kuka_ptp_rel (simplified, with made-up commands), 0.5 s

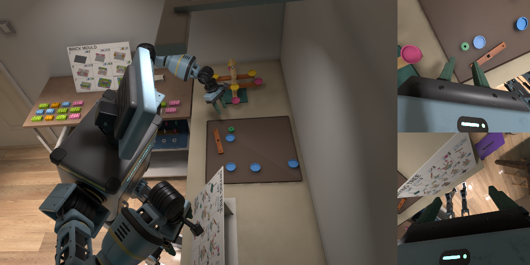R joints 143 43 -87 104 -63 106 -114, 431 -199 403, 0 0 -100, 0 -100 0, 110. L joints 96 126 -91 122 -79 49 -24, 258 567 144, 38 -11 -92, -26 -97 1, 40. Torso joints 430. Base. Camera 727 -471 1274, -35 56 -75, 91 39 -12

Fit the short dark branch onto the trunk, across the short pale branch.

R: PTP_REL {A1 0.17, A2 -0.01, A3 0.08, A4 -0.04, A5 0.08, A6 0.11, A7 0.02}
L: PTP_REL {A1 0.11, A2 -3.90, A3 -4.10, A4 1.61, A5 1.83, A6 1.38, A7 -18.51}
SET_torso({t1 -0.8})
